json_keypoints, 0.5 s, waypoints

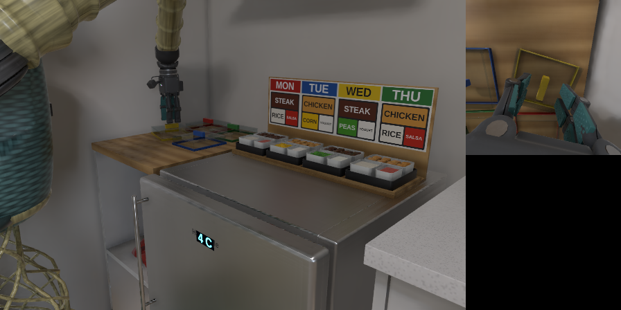R 649 346 72, 1 0 -100, 13 99 0, 56. Base. Camera 76 -925 315, 53 80 -27, 83 -56 -1
{"arm": {"points": [648.0, 346.4, 191.6, 643.8, 308.6, 71.5, 653.5, 384.4, 71.6]}, "base": [0.0, 0.0, 0.000]}

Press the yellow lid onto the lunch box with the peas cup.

{"arm": {"points": [648.9, 345.8, 171.8, 646.5, 320.3, 51.7, 653.0, 371.6, 51.9]}, "base": [0.1, 0.0, 0.000]}
